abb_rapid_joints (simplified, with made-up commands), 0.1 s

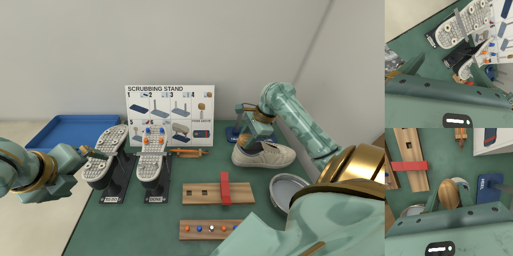R joints -8 46 32 117 114 -135 -6, 332 -470 974, 19 16 -97, 86 -51 9, 43. L joints 108 29 -109 117 87 -63 123, 464 28 1060, 37 -33 -87, 10 -92 39, 110. Torso joints 382. Base. Head -38 42. Camera 117 -51 1425, 59 -45 -67, -61 -79 0
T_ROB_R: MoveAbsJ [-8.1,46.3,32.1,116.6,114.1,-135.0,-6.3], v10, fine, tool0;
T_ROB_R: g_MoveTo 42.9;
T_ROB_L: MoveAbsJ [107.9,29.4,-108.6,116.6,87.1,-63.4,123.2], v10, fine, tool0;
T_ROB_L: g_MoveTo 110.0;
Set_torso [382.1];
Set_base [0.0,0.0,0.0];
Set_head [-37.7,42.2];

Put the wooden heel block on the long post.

T_ROB_R: MoveAbsJ [1.2,51.9,28.1,106.0,115.9,-135.1,-9.2], v500, fine, tool0;
T_ROB_R: g_MoveTo 32.9;
T_ROB_L: MoveAbsJ [108.0,29.4,-108.6,116.6,87.1,-63.4,123.1], v10, fine, tool0;
Set_base [0.1,0.0,0.0];
